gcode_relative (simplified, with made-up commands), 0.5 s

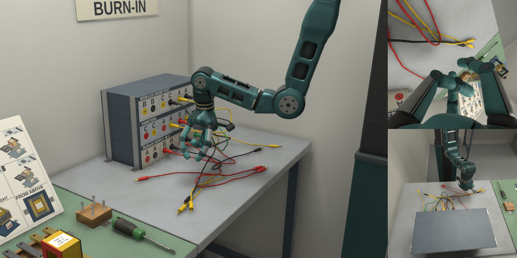R 386 176 956, -8 54 -84, -13 83 55, 30, tips 0 30 106, 17 10 152, -17 10 152. Base. Camera -256 1079 1441, 55 -77 -34, -82 -58 -1

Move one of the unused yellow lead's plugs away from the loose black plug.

G91 G1 X-31.6 Y57.7 Z-28.7 A-0.1 B0.0 C18.6 S30.2
